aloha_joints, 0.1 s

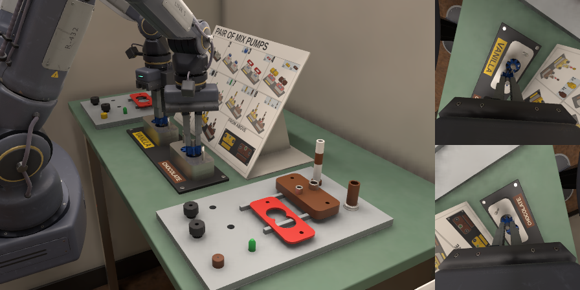R joints -11 28 9 108 -28 55 -30, 418 -115 66, 0 1 -100, -92 38 0, 11. L joints -26 31 -4 106 -20 54 -32, 419 83 66, -1 0 -100, 92 38 -1, 11. Torso joints 492. Base. Camera 83 -877 439, 42 80 -42, 88 -47 -1
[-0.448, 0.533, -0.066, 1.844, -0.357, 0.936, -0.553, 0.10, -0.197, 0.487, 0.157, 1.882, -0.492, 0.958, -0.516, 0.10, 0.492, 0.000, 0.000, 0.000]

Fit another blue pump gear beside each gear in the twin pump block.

[-0.448, 0.532, -0.066, 1.843, -0.357, 0.937, -0.554, 0.00, -0.195, 0.486, 0.157, 1.884, -0.493, 0.956, -0.517, 0.00, 0.492, 0.000, 0.000, 0.000]
